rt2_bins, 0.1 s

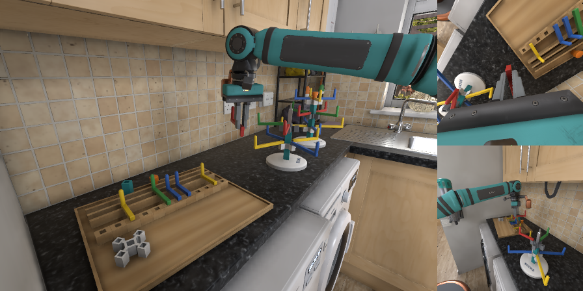R 660 351 222, 8 -1 -100, 22 98 0, 11. Base. Camera 132 698 363, 85 -43 -31, -46 -89 -2

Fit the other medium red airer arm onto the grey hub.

0 130 107 135 128 128 120 255 128 128 128
